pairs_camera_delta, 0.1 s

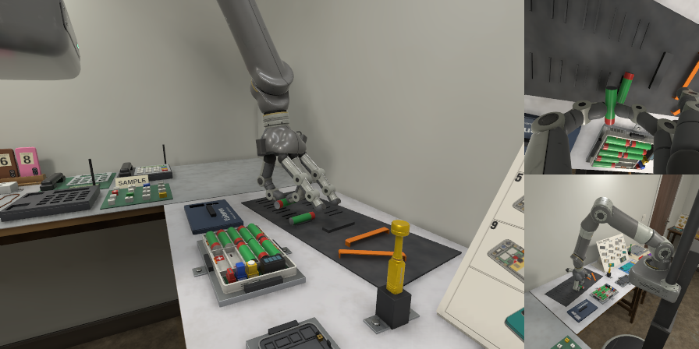R 57 63 652, 13 99 10, 67 -1 -74, 11, tips 0 -20 158, 30 112 167, 0 14 160, -30 116 164. Camera 270, -3 -97 -24

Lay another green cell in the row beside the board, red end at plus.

position x=-28 y=+12 z=-51 rotation rx=-1.8 ry=-17.7 rz=-3.0 grip=-11 thumb thumb_x=+0 thumb_y=+2 thumb_z=-1 index index_x=+0 index_y=-1 index_z=+0 middle middle_x=+0 middle_y=-3 middle_z=-2 ring ring_x=+0 ring_y=-4 ring_z=+2
